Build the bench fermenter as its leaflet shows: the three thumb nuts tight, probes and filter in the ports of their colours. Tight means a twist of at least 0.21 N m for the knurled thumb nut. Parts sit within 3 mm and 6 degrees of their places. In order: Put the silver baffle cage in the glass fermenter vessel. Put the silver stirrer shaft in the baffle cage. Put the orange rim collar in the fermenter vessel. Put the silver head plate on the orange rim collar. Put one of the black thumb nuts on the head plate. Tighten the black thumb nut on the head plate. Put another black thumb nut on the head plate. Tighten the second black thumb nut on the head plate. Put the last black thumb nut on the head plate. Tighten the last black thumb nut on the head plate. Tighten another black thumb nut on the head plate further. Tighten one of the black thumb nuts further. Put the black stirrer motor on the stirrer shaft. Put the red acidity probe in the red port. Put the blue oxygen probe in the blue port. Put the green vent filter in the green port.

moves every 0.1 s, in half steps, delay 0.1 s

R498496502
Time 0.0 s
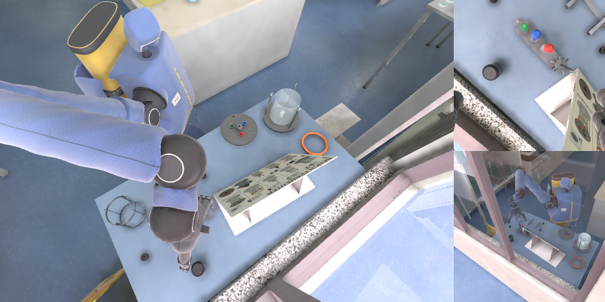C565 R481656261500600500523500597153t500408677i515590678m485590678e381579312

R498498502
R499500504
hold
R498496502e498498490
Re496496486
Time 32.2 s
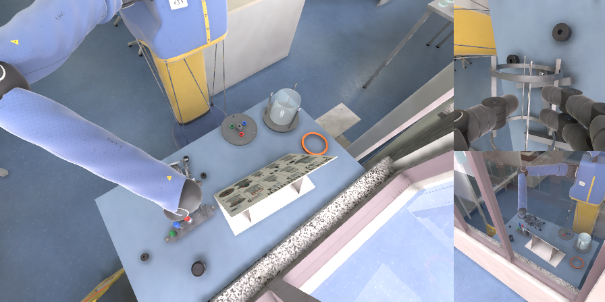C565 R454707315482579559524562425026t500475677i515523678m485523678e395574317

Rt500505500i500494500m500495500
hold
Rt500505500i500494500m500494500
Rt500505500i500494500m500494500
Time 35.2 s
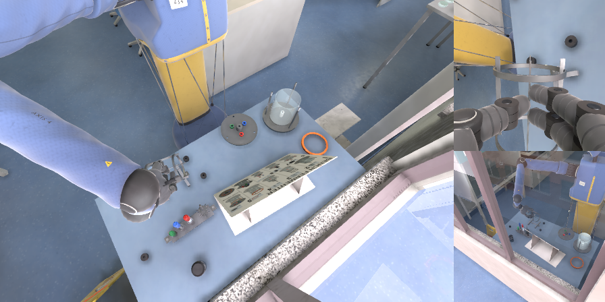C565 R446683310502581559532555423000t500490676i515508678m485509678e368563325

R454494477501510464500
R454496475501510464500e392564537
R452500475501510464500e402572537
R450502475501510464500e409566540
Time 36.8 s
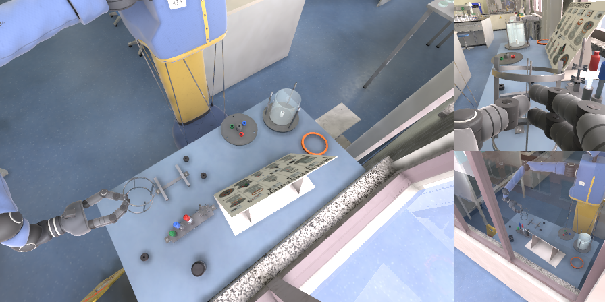C565 R408690288584529546545512411000t500490676i515508678m485508677e310603354

R487506496500504486500
R485506494502504486500
R485506494502504488500
R489506496500504490500
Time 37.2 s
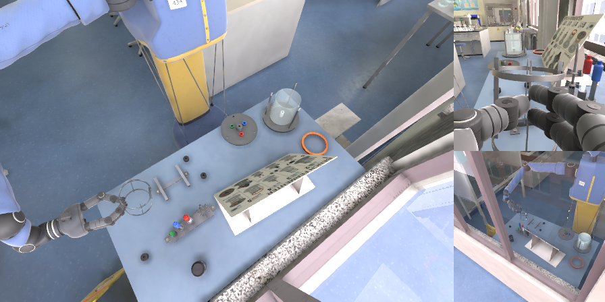C565 R405692286587521545544508411000t500490676i515508678m485508677e309606355

R490506500501504492500
R490504500501504492500
R491502497501504492500
R491504497501502492500
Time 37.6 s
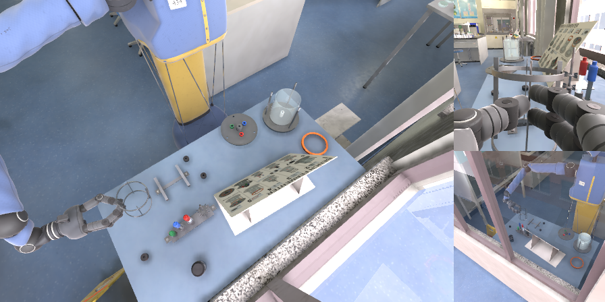C565 R403694285589515543543506410000t500490676i515508678m485508677e308611357

R490504498501502492500
R491504497501504492500
R491506497501504492500
R490506500501502492500i500485493m500488495
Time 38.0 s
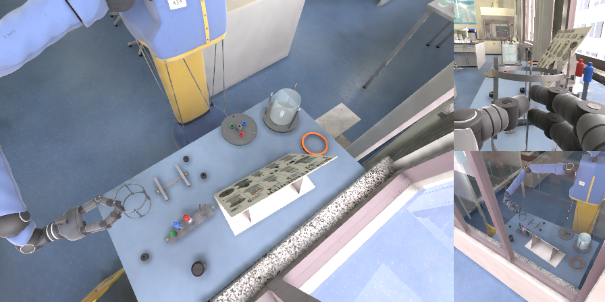C565 R401695283590510541541504409000t500490676i515508678m485508677e307615358

R490516498500502490500
R487532494500504488500
R485546494502504486500
R490542498
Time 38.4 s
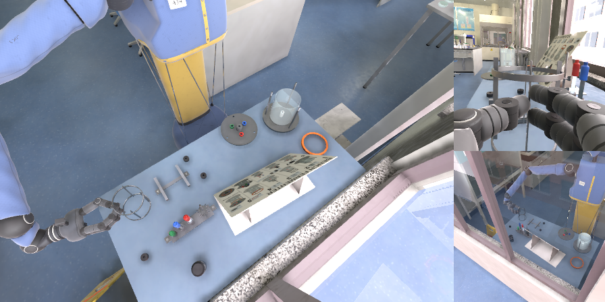C565 R398699282592504540540501408000t500490676i515508678m485508677e309623358

R498532502
R503514504
hold
hold
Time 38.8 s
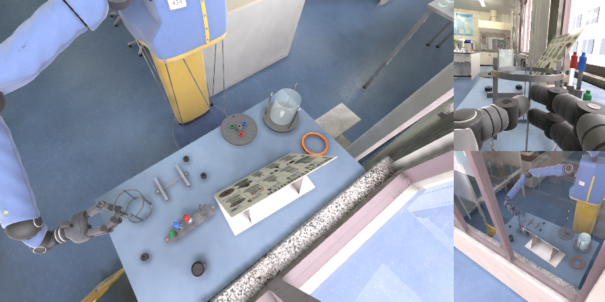C565 R397707281592500539539500408000t500490676i515508678m485508677e312629357

hold
R502502500501500496500
R504510497505500491500
R506516497505500491500
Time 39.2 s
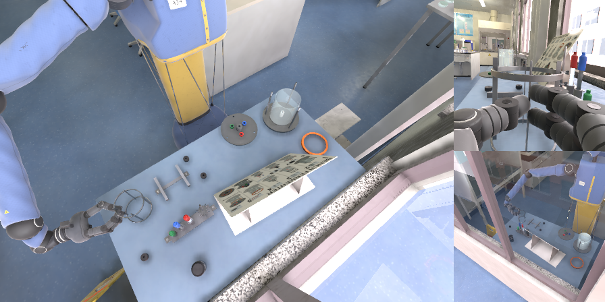C565 R397707281592499539539500408000t500490676i515508678m485508677e312630356

R504514501503500493500
hold
R501498504
hold
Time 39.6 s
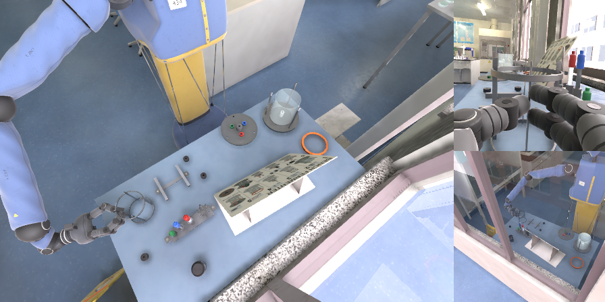C565 R397711280592494539539501408000t500490676i515508678m485508677e315636355

R503496504
hold
hold
Rt500508496i500492496m500494498
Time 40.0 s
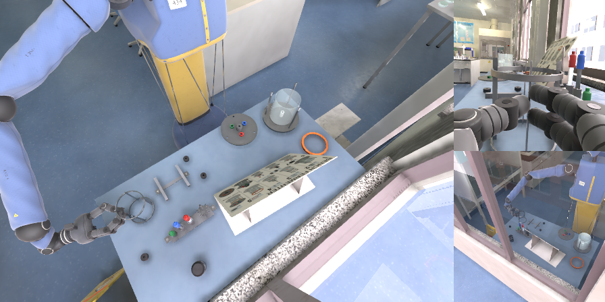C565 R397711280592494539539501408000t500490676i515508678m485508677e316636355

Rt500501500i500499500m500499500
Rt500499500i500502500m500501500
Rt500498500i500503500m500503500
Rt500497499i500504499m500504499
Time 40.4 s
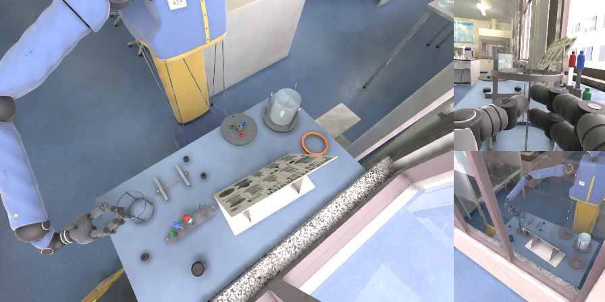C565 R397710280592494539539501408000t500488677i515510679m485509678e316636355

Rt500492500i500509500m500508500
Rt500489500i500513499m500511500
Rt500492501i500513500m500509501
Ri500510500
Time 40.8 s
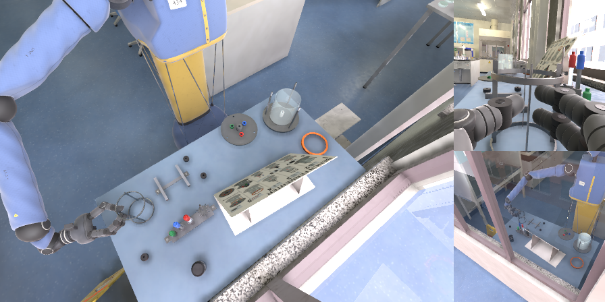C565 R397710280592494539539501408014t500480676i515518678m485517677e316636355

hold
Rt500499500i500499500
Ri500497500m500501500
R494498501i500496500
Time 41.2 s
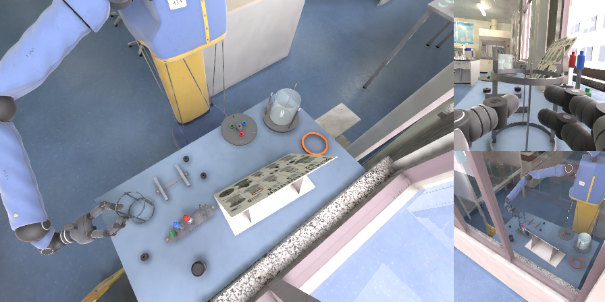C565 R397710280592494539539501408025t500476677i515526678m485522678e316636355

R483498495
R470498490
R462498488
R462498488
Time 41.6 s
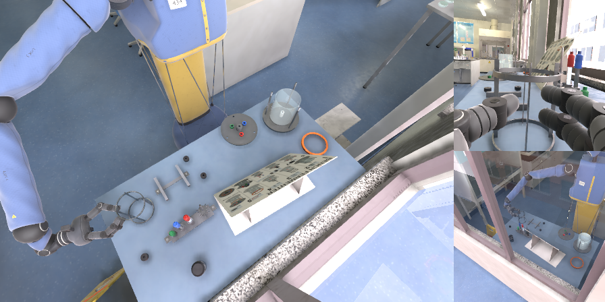C565 R394711279592494539539501408024t500476677i515523678m485522678e316636354

R470498490
R483498496
hold
hold
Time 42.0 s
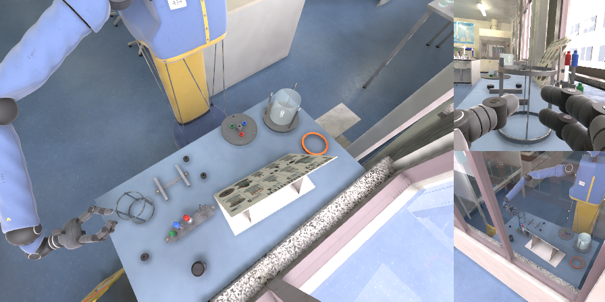C565 R387711276592494539539501408024t500476677i515523678m485522678e318636353

hold
hold
R500478502t500492500i500508500m500508500
R500456502498500500500t500483500i500517500m500517500
R503430506491502505500t500476500i500524500m500524500
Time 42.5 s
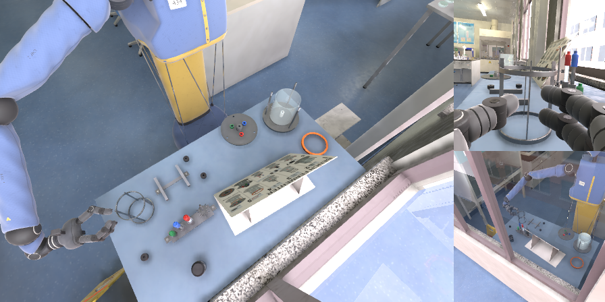C565 R387709276592494539539500408032t500472677i515526678m485526678e316633354

R507418507483502509500t500474500i500527500m500527500
R505438507485500506500t500473500i500527500m500528500
R505470505490498503500t500475500i500526500m500526500
R504488501492500503500
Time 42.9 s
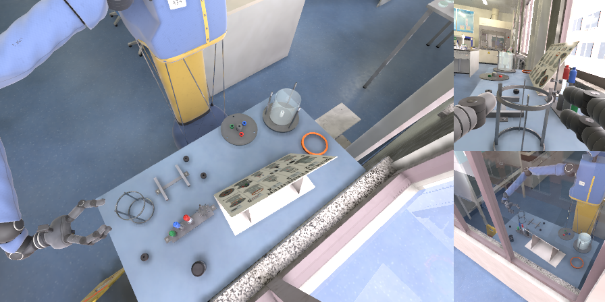C565 R388696276592501539539494408088t500444677i515554679m485554679e309623357

R504490501492500503500
R503488506492500503500
R503486506492500503500
R503486506492500503500
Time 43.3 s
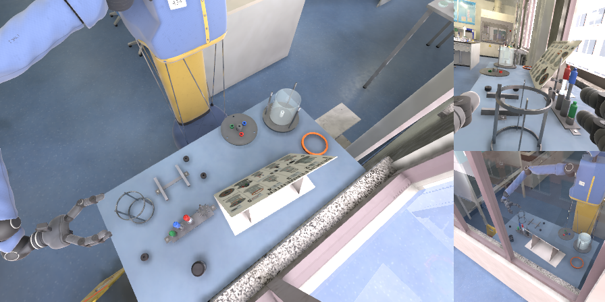C565 R389695276592506539539490409121t500428677i515571678m485571679e307618358

R505488503494500503500
R505488503494500503500
R503488504492500503500
R503486504492500503500
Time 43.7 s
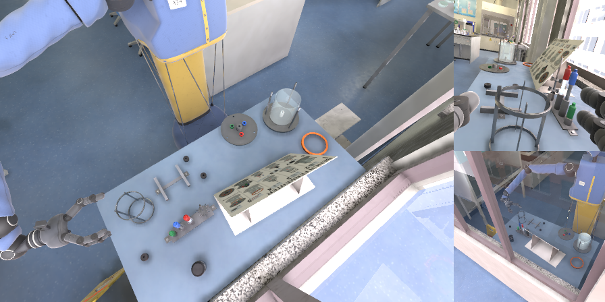C565 R389693277592509539540487409121t500428677i515571678m485571678e307616359

R503486504492500503500
R505488505492498503500
R505488503492498503500
R504486501492500503500
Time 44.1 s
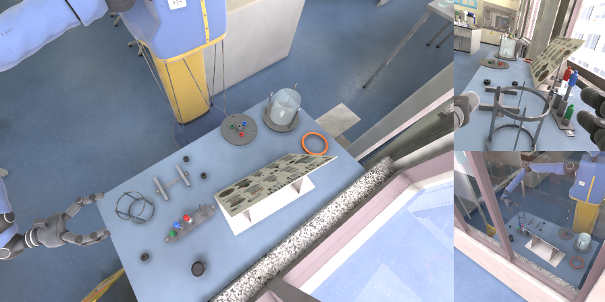C565 R390692277591513539541483410121t500428677i515571678m485571678e306612359

R503486504492500503500
R501484506492500503500
R503486506494500503500
R505488505494498503500
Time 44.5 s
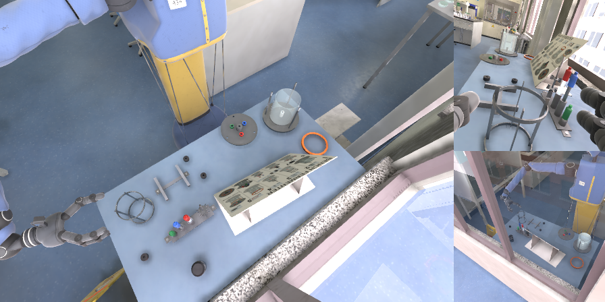C565 R390690277591517538541478411121t500428677i515571678m485571678e305607360

R505490505494498503500
R503488506494498503500
R499488508494498503500
R501488506494500503500
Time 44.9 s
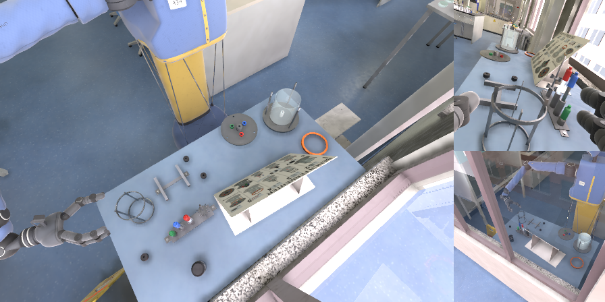C565 R391689277590520538542476413121t500428677i515571678m485571678e305603359

R503488504494500503500
R503488504495500505500
R503488506493498505500
R499488508492498503500
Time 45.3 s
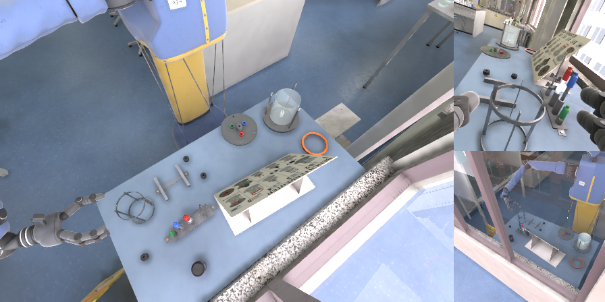C565 R391689277590523537543474414121t500428677i515571678m485571678e305601359

R499490508494498503500
R501490508494498503500
R503488506494498503500
R498498510497500505500
